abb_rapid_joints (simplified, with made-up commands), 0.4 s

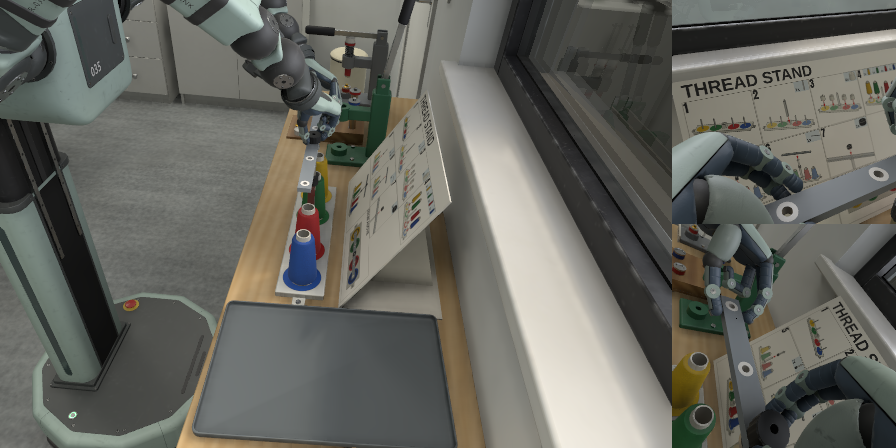R joints 135 12 29 108 -1 -5 -32, 496 -4 1007, -11 15 -98, 73 68 3, 21, tips 12 23 104, 19 56 105, 6 56 105, -9 37 47. L joints 122 58 37 121 6 9 -22, 495 129 993, -1 -71 -70, -100 1 0, 22, tips 12 -22 104, 20 -57 105, 6 -56 105, -8 -34 55. Torso joints 754. Base. Camera 558 -788 1430, -1 78 -62, 100 6 7
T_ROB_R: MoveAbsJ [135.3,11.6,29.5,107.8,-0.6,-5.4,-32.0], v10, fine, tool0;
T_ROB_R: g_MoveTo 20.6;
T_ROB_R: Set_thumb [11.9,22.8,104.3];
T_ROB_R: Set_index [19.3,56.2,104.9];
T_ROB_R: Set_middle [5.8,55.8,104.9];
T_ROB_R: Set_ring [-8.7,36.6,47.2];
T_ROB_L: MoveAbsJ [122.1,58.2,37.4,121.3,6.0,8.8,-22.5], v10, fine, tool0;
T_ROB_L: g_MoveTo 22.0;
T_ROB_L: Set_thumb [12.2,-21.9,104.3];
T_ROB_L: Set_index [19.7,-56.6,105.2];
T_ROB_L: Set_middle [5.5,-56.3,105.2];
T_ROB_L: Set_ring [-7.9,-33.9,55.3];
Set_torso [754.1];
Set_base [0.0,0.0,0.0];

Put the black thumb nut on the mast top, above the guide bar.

T_ROB_R: MoveAbsJ [140.9,-3.8,39.9,114.3,33.4,8.7,28.7], v200, fine, tool0;
T_ROB_R: g_MoveTo 5.6;
T_ROB_R: Set_thumb [14.1,41.8,98.2];
T_ROB_R: Set_index [17.7,45.2,101.1];
T_ROB_R: Set_middle [5.4,47.6,102.0];
T_ROB_R: Set_ring [-8.7,36.7,47.2];
T_ROB_L: MoveAbsJ [122.2,58.1,37.5,121.2,6.0,8.7,-22.4], v10, fine, tool0;
T_ROB_L: g_MoveTo 22.2;
T_ROB_L: Set_thumb [12.0,-21.7,104.4];
T_ROB_L: Set_index [20.1,-56.6,105.3];
T_ROB_L: Set_middle [5.5,-56.4,105.2];
T_ROB_L: Set_ring [-8.1,-33.9,54.8];
Set_base [-0.1,0.1,0.0];
